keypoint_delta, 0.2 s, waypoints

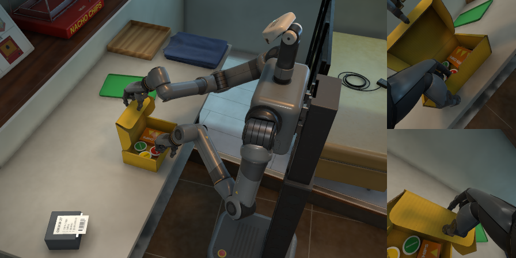R -234 1095 1256, -12 99 1, -86 -11 50, 23, tips 16 17 124, 26 70 126, 6 44 75, -13 40 67. L -89 1270 1146, -2 100 0, 83 2 -56, 24, tips 17 -18 124, 26 -74 125, 6 -43 75, -13 -41 67. Base. Camera 2205, 2 70 71, 100 -2 0

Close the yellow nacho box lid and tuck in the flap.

R497498501488499505505500495t501510499i500494497m500500499r500500500 L498510501509500495502502500t500500500i500500500m500499505r500500500 B500500500
